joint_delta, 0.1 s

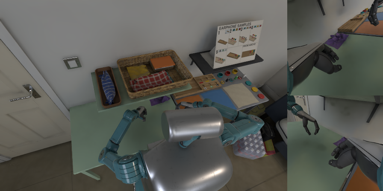R joints -4 76 -6 130 84 -36 21, 386 -229 123, -15 51 -85, 94 34 4, 15, tips 15 32 125, 21 62 125, 4 62 126. L joints 36 24 -39 116 42 -72 29, 455 24 89, -17 -36 -92, -87 49 -3, 20, tips 15 -30 124, 21 -64 125, 4 -65 125. Torso joints 242. Base. Camera -12 260 1095, 53 -24 -81, -33 -94 6

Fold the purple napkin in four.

R525499485495506480477499t501501500i500500500m500500500 L534461467445466504478501t500500501i500500500m500501500 B500500500
